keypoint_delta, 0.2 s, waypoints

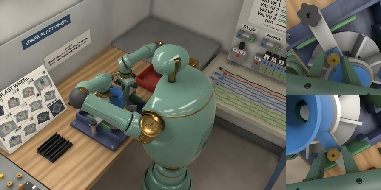R -35 1318 1424, 0 100 -1, -57 1 82, 35. L -142 1318 1267, 0 100 0, -26 0 97, 35. Base. Camera 1438, 3 69 73, 100 -5 0

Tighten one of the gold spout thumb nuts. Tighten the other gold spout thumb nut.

R499500500501501500500501499 L500500500499500500501500500 B500500500
